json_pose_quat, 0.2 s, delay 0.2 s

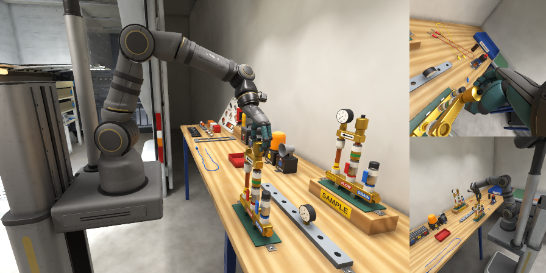R 461 -107 262, 0 1 -100, 7 -100 -1, 39, tips 12 14 104, 20 65 106, 5 66 106. Base. Camera 188 -637 447, 20 94 -27, 98 -21 -1
{"arm": {"position": [0.461, -0.107, 0.262], "rotation": [0.003, -0.999, -0.036, 0.001], "gripper": 0.039, "thumb": [0.012, 0.014, 0.104], "index": [0.020, 0.065, 0.106], "middle": [0.005, 0.066, 0.106]}, "base": [0.000, 0.000, 0.000]}

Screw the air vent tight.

{"arm": {"position": [0.459, -0.106, 0.262], "rotation": [0.005, -0.885, -0.466, 0.001], "gripper": 0.040, "thumb": [0.012, 0.013, 0.104], "index": [0.020, 0.066, 0.106]}}
